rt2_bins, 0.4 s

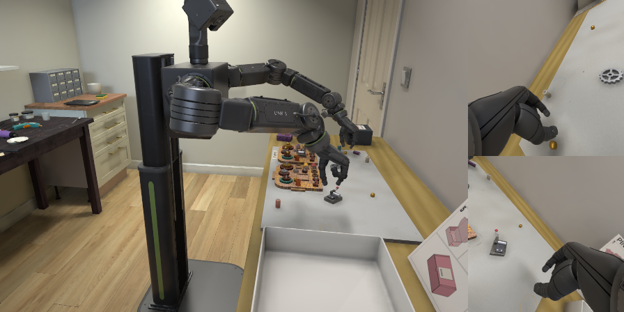R 483 -276 949, 0 1 -100, 98 18 0, 12, tips 12 22 105, 13 56 105, 6 37 62, -8 34 55, -18 33 50. L 616 257 883, -1 0 -100, -86 51 1, 10, tips 13 -23 104, 13 -55 105, 6 -37 62, -8 -33 55, -18 -33 50. Base. Camera 348 -1101 1314, -15 93 -35, 99 16 0

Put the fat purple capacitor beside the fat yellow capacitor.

0 128 128 128 128 128 128 215 128 128 128 128 128 128 128 128 128 128 128 128 128 128 128 158 157 119 128 128 92 224 128 128 128 128 128 128 128 128 128 128 128 128 128 128 128 128 128 128
